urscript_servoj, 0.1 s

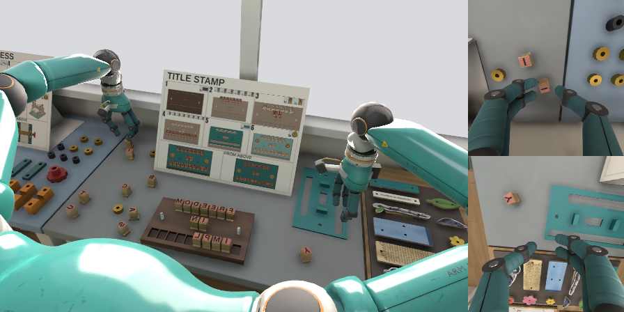R joints 108 93 -68 113 -77 92 -142, 467 -321 904, 0 0 -100, 99 15 0, 28, tips 0 -23 145, 12 22 147, -12 22 147. L joints 128 64 -109 57 -64 80 102, 653 352 864, 0 1 -100, 4 100 1, 28, tips 0 23 146, 12 -22 147, -12 -22 147. Torso joints 355. Base. Camera -77 -196 1451, 76 19 -63, 25 -97 1
servoj([1.8893, 1.6280, -1.1829, 1.9709, -1.3377, 1.6070, -2.4827]) # right
rq_move(198) # right
set_thumb([0.000, -0.023, 0.145]) # right
set_index([0.012, 0.022, 0.147]) # right
set_middle([-0.012, 0.022, 0.147]) # right
servoj([2.2289, 1.1203, -1.8975, 0.9956, -1.1140, 1.3967, 1.7863]) # left
rq_move(199) # left
set_thumb([0.000, 0.023, 0.146]) # left
set_index([0.012, -0.022, 0.147]) # left
set_middle([-0.012, -0.022, 0.147]) # left
set_torso([0.355])
set_base([0.000, 0.000, 0.0000])

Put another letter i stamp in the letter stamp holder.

set_index([0.012, 0.022, 0.146]) # right
servoj([2.2090, 1.0985, -1.8941, 0.9760, -1.1133, 1.3824, 1.7841]) # left
